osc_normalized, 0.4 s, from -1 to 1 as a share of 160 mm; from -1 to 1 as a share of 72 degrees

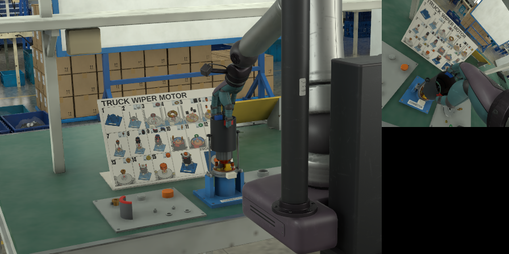R 557 20 231, 0 -1 -100, 100 0 0, 67, tips 15 11 125, 21 93 126, 4 93 125, -12 87 122, -28 89 109. Base. Camera -1074 771 662, 90 -36 -24, -38 -93 -3

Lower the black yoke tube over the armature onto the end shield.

[0.005, 0.000, -0.030, 0.000, 0.000, 0.000, -0.10, 0.000, 0.000, 0.000, 0.000, 0.000, 0.000, 0.000, 0.000, 0.000, 0.000, 0.016, 0.004, 0.000, 0.000, 0.000, 0.000, 0.000, 0.000]
